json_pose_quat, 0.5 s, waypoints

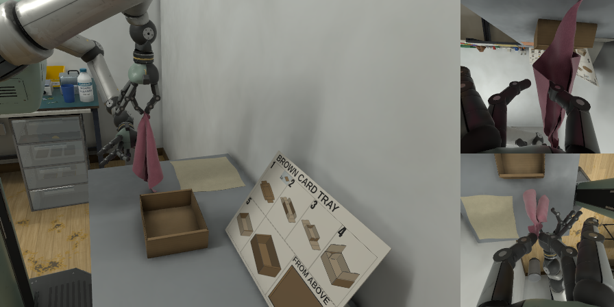R 397 -31 314, -3 1 -100, -100 3 3, 1, tips 0 -9 146, 23 83 143, 0 9 149, -23 78 145. L 353 -24 142, -1 -98 -20, 100 -1 4, 20, tips 0 20 145, 23 -102 129, 0 -18 147, -23 -103 129. Base. Camera 228 -1029 670, 39 80 -45, 91 -40 8
{"right": {"position": [0.397, -0.031, 0.314], "rotation": [0.008, 0.696, -0.718, -0.012], "gripper": 0.001, "thumb": [0.000, -0.009, 0.146], "index": [0.023, 0.083, 0.143], "middle": [0.000, 0.009, 0.149], "ring": [-0.023, 0.078, 0.145]}, "left": {"position": [0.353, -0.024, 0.142], "rotation": [0.455, 0.559, 0.534, -0.442], "gripper": 0.020, "thumb": [0.000, 0.020, 0.145], "index": [0.023, -0.102, 0.129], "middle": [0.000, -0.018, 0.147], "ring": [-0.023, -0.103, 0.129]}, "base": [0.000, 0.000, 0.000]}

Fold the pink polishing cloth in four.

{"right": {"gripper": 0.000, "thumb": [0.000, 0.002, 0.141], "index": [0.023, 0.089, 0.140], "middle": [0.000, -0.008, 0.141]}, "left": {"gripper": 0.003, "thumb": [0.000, 0.011, 0.145], "index": [0.023, -0.103, 0.129], "middle": [0.000, -0.009, 0.147]}}
